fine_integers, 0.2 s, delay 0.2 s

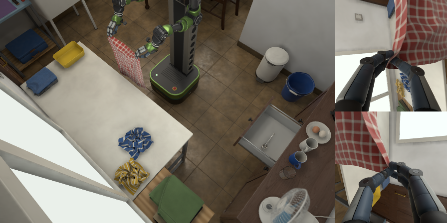R 522 -143 594, 89 23 -40, 39 10 92, 0, tips 0 -2 145, 12 3 147, -12 4 147. L 524 134 583, 80 -44 -40, -35 19 -92, 0, tips 0 4 145, 12 -2 147, -12 -3 147. Base. Camera 1091 987 1827, -29 -31 -91, -68 74 -3
52214,-14267,59417,13371,17274,11271,0,0,-202,14463,1151,342,14702,-1152,378,14689,52449,13396,58261,-11431,19331,-12607,0,0,398,14472,1151,-229,14675,-1152,-272,14713,0,0,0

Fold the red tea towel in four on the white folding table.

52757,-14258,51176,14714,19015,9508,0,0,2345,12828,1151,-1832,13480,-1152,-1749,13515,52905,13382,49905,-12839,21002,-10426,0,0,-2130,12876,1152,1848,13471,-1151,1948,13487,-17,-2,0
